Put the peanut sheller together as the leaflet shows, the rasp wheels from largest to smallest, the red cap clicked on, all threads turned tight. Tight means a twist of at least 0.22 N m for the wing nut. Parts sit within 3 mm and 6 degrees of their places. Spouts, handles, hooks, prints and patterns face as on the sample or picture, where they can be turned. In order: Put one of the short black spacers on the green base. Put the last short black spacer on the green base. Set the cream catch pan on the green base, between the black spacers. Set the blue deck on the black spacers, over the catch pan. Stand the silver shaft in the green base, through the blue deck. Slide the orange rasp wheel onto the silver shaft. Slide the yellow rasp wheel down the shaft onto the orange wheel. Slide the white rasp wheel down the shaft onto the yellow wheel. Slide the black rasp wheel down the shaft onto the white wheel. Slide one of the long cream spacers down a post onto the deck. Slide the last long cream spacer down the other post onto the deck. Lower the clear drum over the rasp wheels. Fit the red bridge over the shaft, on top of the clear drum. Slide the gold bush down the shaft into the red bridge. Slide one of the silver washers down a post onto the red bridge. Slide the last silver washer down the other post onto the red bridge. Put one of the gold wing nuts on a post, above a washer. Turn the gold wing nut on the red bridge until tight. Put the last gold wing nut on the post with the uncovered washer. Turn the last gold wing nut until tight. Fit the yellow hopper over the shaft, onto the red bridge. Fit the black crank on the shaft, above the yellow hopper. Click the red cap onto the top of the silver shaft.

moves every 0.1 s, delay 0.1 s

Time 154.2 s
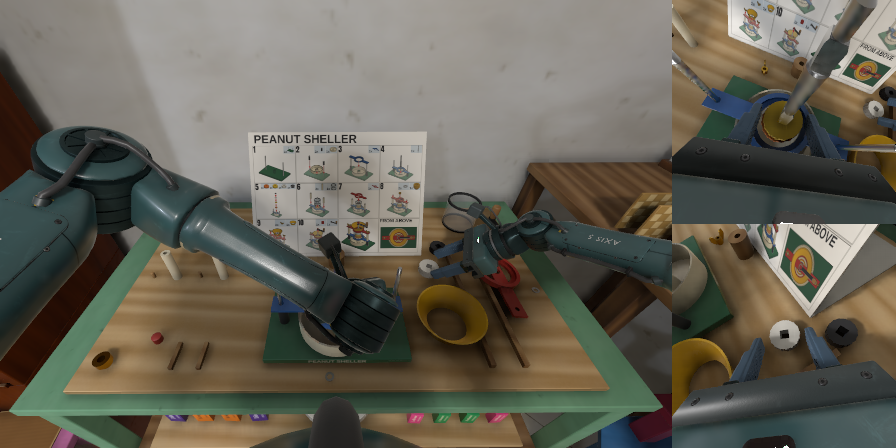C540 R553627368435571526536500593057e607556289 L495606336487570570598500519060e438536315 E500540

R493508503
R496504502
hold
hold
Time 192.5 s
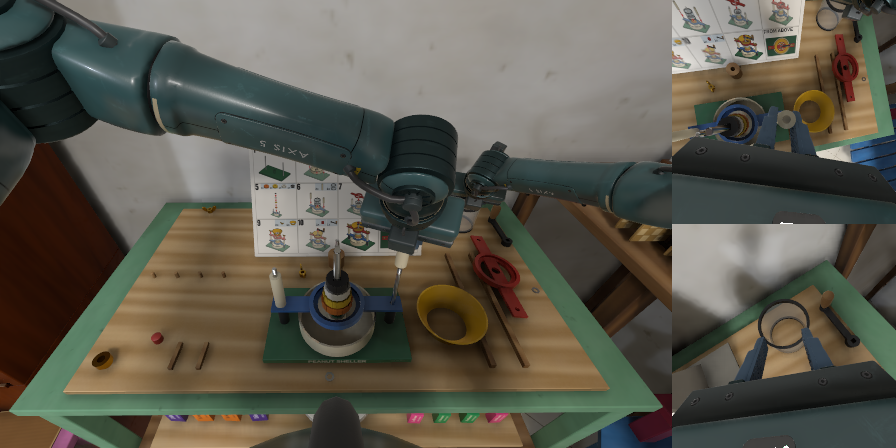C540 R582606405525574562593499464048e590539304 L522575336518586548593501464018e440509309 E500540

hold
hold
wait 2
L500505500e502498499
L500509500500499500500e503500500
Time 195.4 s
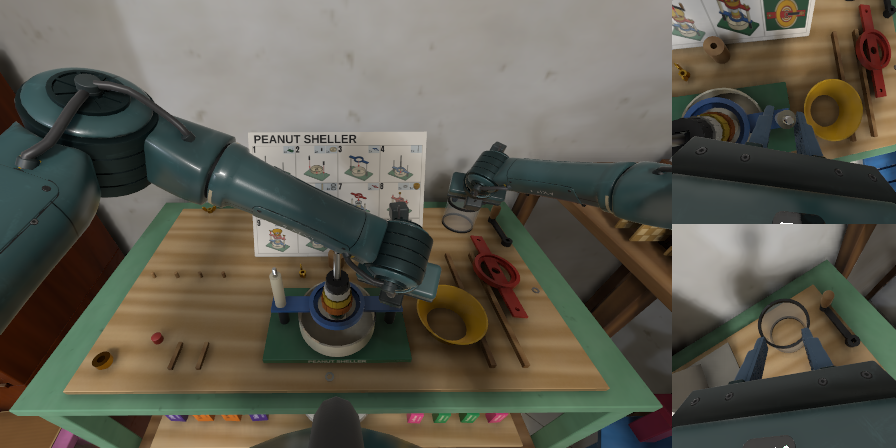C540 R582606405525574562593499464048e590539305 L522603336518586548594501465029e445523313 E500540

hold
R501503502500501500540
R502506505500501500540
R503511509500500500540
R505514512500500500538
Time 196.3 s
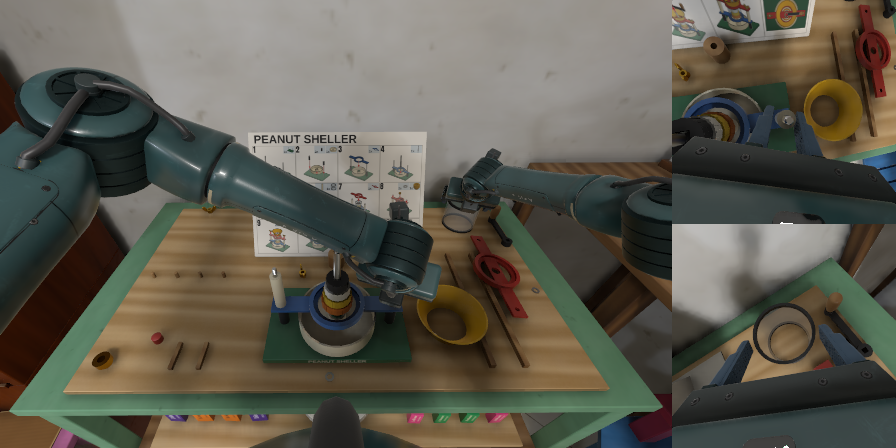C540 R584614412525574562593499463100e580549308 L522603336518586548594501465029e445523313 E500540

R502507507
R502506505
hold
R501501501
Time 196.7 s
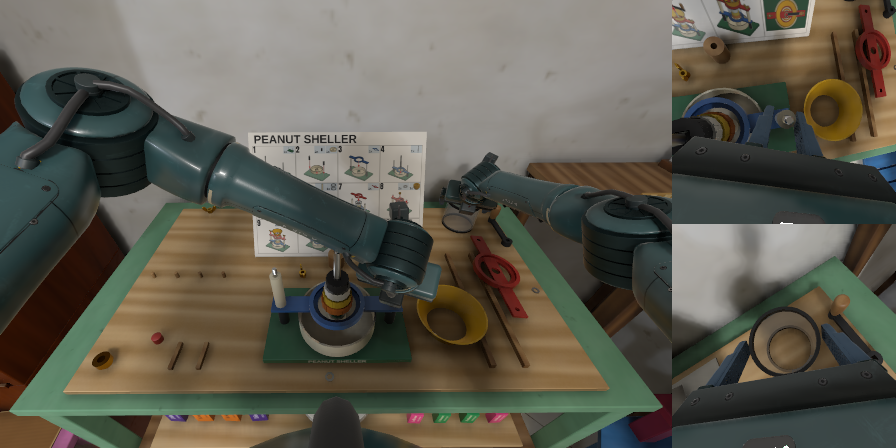C540 R585617414525574562593499463100e576552309 L522603336518586548594501465029e445523313 E500540

hold
hold
R499500500500499500497
hold
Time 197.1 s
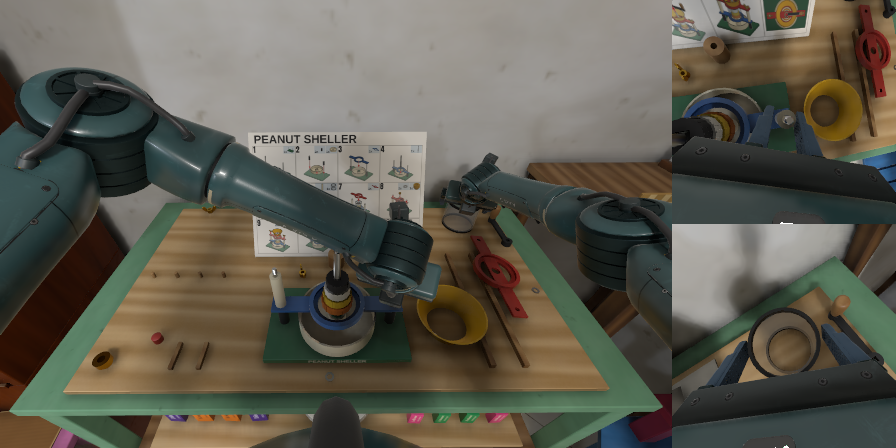C540 R585617415525574562593499463100e575553309 L522603336518586548594501465029e445523313 E500540

R500500500500500500497
hold
R500500500500500500497
hold
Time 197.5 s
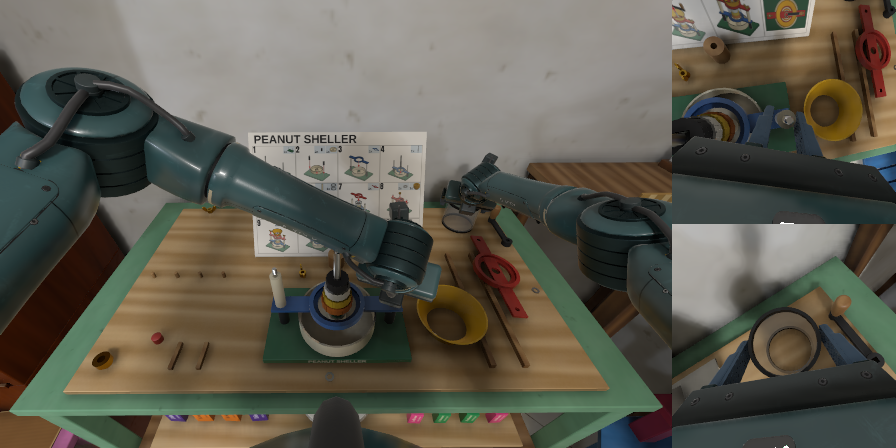C540 R585617415525574562593499464091e575553309 L522603336518586548594501465029e445523313 E500540

R500500500500500500497
hold
R500500500500500500497
hold
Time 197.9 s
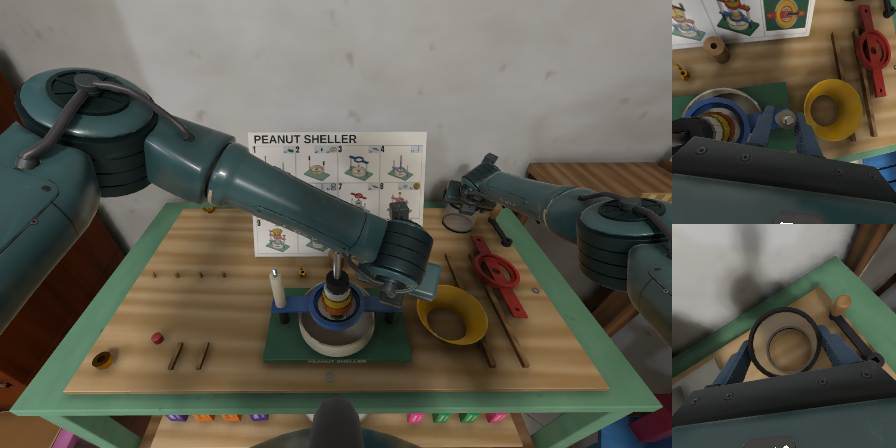C540 R585617415525574562593499464085e575553309 L522603336518586548594501465029e445523313 E500540

R500500500500500500497
hold
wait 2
R500492500 L498493496e500491498
R499483499 L497486492
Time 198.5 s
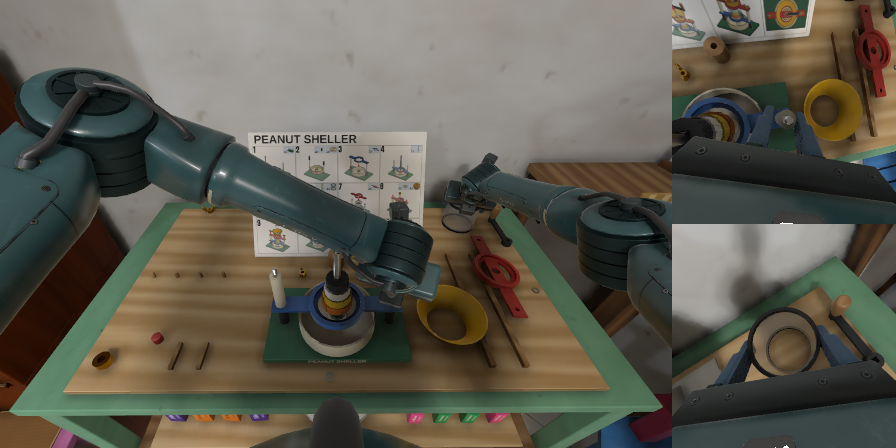C540 R585616414525574562593499464085e576552309 L522602335518586548594501465029e445522312 E500540

R493475491500499500500 L494481488
R485472482500497500500 L488480485499501501500
R478469473500496500500 L475484482498504501500
R473469468499495500500 L463492479497506502500
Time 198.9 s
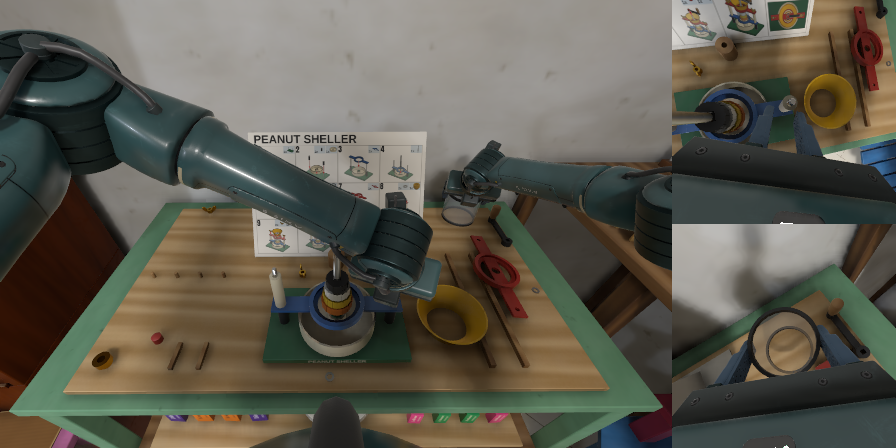C540 R579605408523574563594499467085e588539306 L516594329518587547593501462029e438516311 E500540

R471469466499495500500 L454498481497506502500e456490493
R471469467499495501500e519472486 L451501485498505501500e452492490
R472469467499494501500 L450504490e450497488
R471468466499494500500 L449506495499501501500e450502486
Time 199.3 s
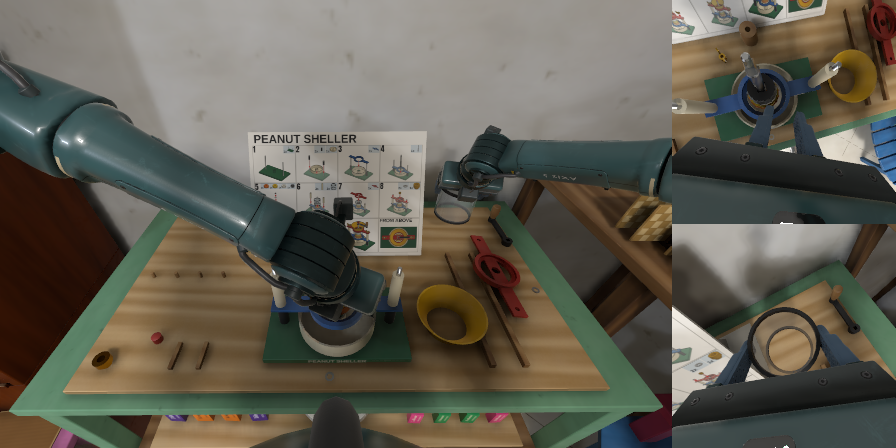C540 R567591393517575564597499475085e597527299 L496594322520588543590501456029e418512307 E500540

R471469466499495500500 L449508498e450504482
R471469467499495500500 L449509500e450505477
R470470467499494500500 L448510501500499500500e449508472
R468471467499494500500 L449509502e446516467
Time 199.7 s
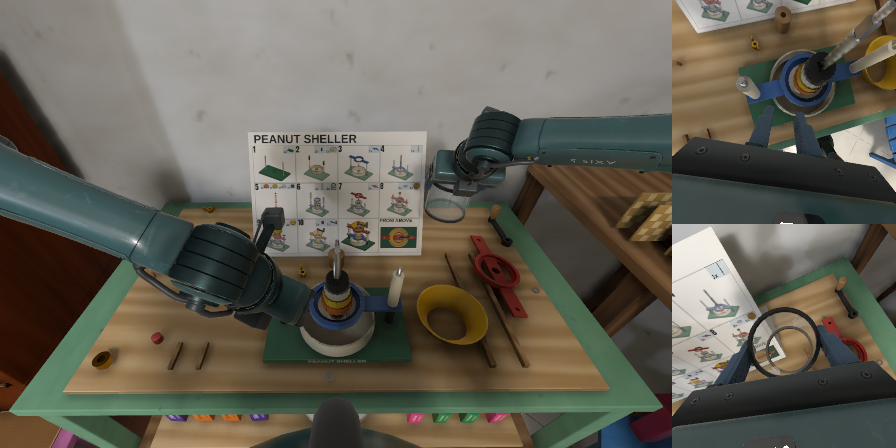C540 R554578379512575565599499483085e601519294 L473597322520588542590501456029e395515297 E500540

R465473467499494500500 L450509501500499500500e445529461
R463476468499494500500 L449510501e448533454
R461478469500493501500 L448510500e454532447
R459480469500493501500 L449509498e461530442
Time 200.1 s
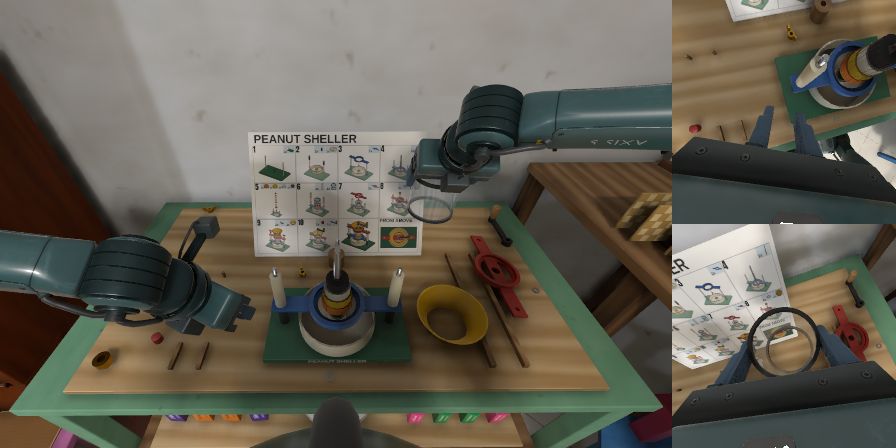C540 R539567365506575565600499492085e600513293 L451602322520588542590501456029e373528277 E500540

R458482469500494500500 L449509495e469524439
R458484470500494500500 L450510493500501501500e475523438
R458484471500493500500 L450510491499502501500
R458484470500493500500 L449511489499502501500
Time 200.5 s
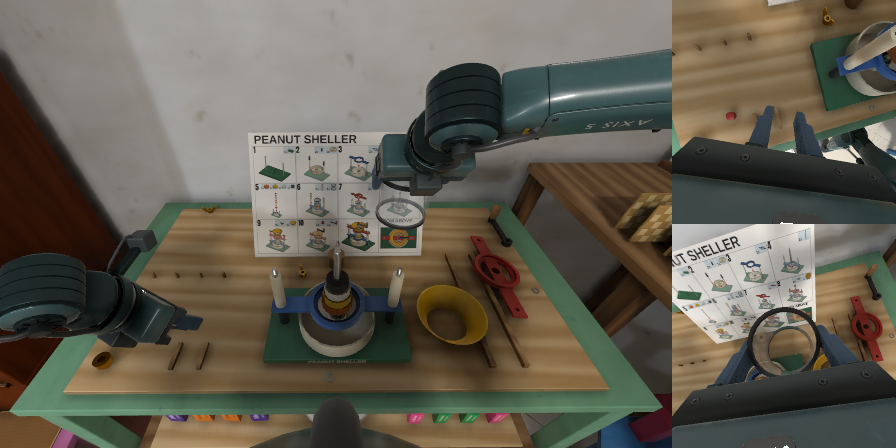C540 R520560352499575566600500502085e592506295 L429606319520589541589501455029e362538251 E500540

R457484470501493500500 L450510489499503501500
R458485471501493500500 L450510489499503501500
R461487473501494500500 L451510489499503501500
R466492476501495500500e473486503 L452510489499503501500e505508463
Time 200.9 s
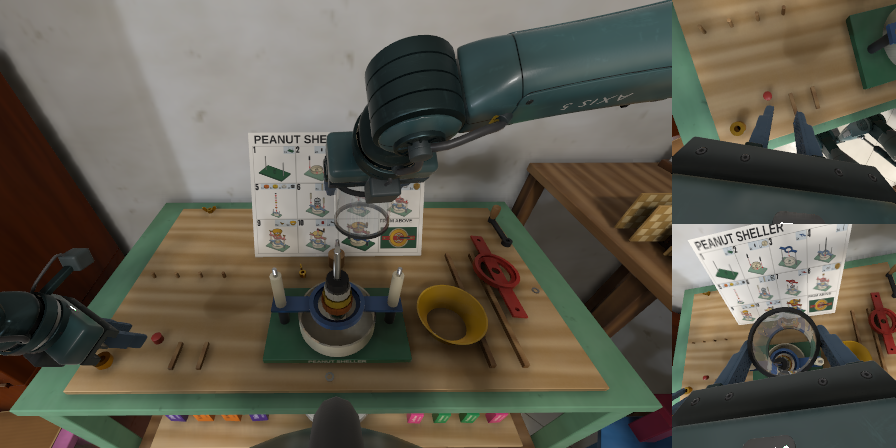C540 R502553340493574567599499512085e580500298 L407611313520590539588501452029e361543229 E500540

R479502485 L454509489499503501500
R492510494500498500500 L459508490499502501500
R499510500 L470506493499502501500
L480504496
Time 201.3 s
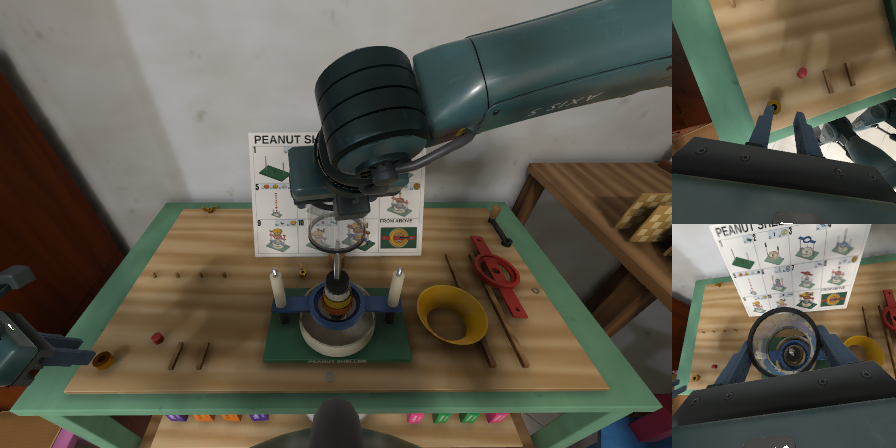C540 R496556336491574567599499515085e575499299 L391614309521591537586501449029e363544220 E500540

L490502498
hold
hold
hold
